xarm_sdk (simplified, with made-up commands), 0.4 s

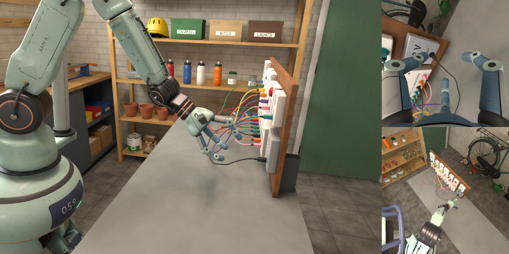R 531 143 147, 80 -4 -60, -60 2 -80, 74, tips 0 -46 146, 39 22 146, -39 22 147. Base. Camera 563 -560 477, -19 91 -36, 98 21 3
arm.set_servo_cartesian([531.1, 143.2, 146.7, -127.2, -0.3, -92.6])
arm.set_gripper_position(445)
arm.move_thumb(0.0, -45.9, 146.3)
arm.move_index(38.8, 22.3, 146.5)
arm.move_middle(-39.0, 22.4, 146.9)
base.move(0.0, 0.0, 0.0)

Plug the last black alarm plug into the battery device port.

arm.set_servo_cartesian([501.1, 105.1, 152.8, -128.5, -0.2, -94.7])
arm.set_gripper_position(444)
arm.move_thumb(0.0, -45.4, 146.3)
arm.move_index(38.7, 22.4, 146.3)
arm.move_middle(-39.6, 22.6, 147.0)
